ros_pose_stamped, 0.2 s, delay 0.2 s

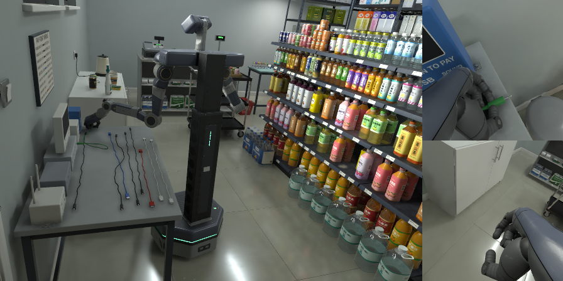R 440 -274 158, 0 34 -94, 100 -1 0, 10, tips 17 29 106, 17 65 108, 6 43 74, -10 40 66, -21 39 60. L 401 564 -4, 34 -10 -94, -30 -95 -1, 0, tips 18 -35 105, 19 -55 107, 6 -43 69, -10 -40 61, -21 -39 55. Base. Camera -1601 978 752, 76 -53 -37, -53 -84 10
right_pose: {position: {x: 0.4401, y: -0.2736, z: 0.1577}, orientation: {x: -0.698, y: -0.695, z: -0.124, w: 0.122}}
right_gripper: {position: 0.0098}
right_thumb: {thumb_x: 0.0172, thumb_y: 0.0294, thumb_z: 0.1063}
right_index: {index_x: 0.0175, index_y: 0.0650, index_z: 0.1077}
right_middle: {middle_x: 0.0062, middle_y: 0.0434, middle_z: 0.0741}
right_ring: {ring_x: -0.0098, ring_y: 0.0400, ring_z: 0.0661}
right_little: {little_x: -0.0211, little_y: 0.0394, little_z: 0.0596}
left_pose: {position: {x: 0.4007, y: 0.5643, z: -0.0042}, orientation: {x: 0.972, y: -0.152, z: 0.177, w: 0.024}}
left_gripper: {position: 0.0000}
left_thumb: {thumb_x: 0.0183, thumb_y: -0.0355, thumb_z: 0.1053}
left_index: {index_x: 0.0190, index_y: -0.0553, index_z: 0.1072}
left_middle: {middle_x: 0.0062, middle_y: -0.0433, middle_z: 0.0689}
left_ring: {ring_x: -0.0096, ring_y: -0.0399, ring_z: 0.0609}
left_little: {little_x: -0.0205, little_y: -0.0391, little_z: 0.0546}
base: {forward: 0.0000, left: 0.0000, turn_left: 0.000}

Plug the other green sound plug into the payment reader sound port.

right_pose: {position: {x: 0.4396, y: -0.2733, z: 0.1581}, orientation: {x: -0.698, y: -0.695, z: -0.124, w: 0.121}}
right_gripper: {position: 0.0101}
right_thumb: {thumb_x: 0.0180, thumb_y: 0.0287, thumb_z: 0.1071}
right_index: {index_x: 0.0171, index_y: 0.0654, index_z: 0.1077}
right_middle: {middle_x: 0.0062, middle_y: 0.0435, middle_z: 0.0744}
right_ring: {ring_x: -0.0099, ring_y: 0.0402, ring_z: 0.0655}
right_little: {little_x: -0.0208, little_y: 0.0394, little_z: 0.0596}
left_pose: {position: {x: 0.4007, y: 0.5646, z: 0.0391}, orientation: {x: 0.972, y: -0.151, z: 0.178, w: 0.024}}
left_thumb: {thumb_x: 0.0191, thumb_y: -0.0444, thumb_z: 0.1010}
left_index: {index_x: 0.0204, index_y: -0.0467, index_z: 0.1024}
left_middle: {middle_x: 0.0062, middle_y: -0.0433, middle_z: 0.0640}
left_ring: {ring_x: -0.0096, ring_y: -0.0404, ring_z: 0.0575}
left_little: {little_x: -0.0210, little_y: -0.0402, little_z: 0.0515}
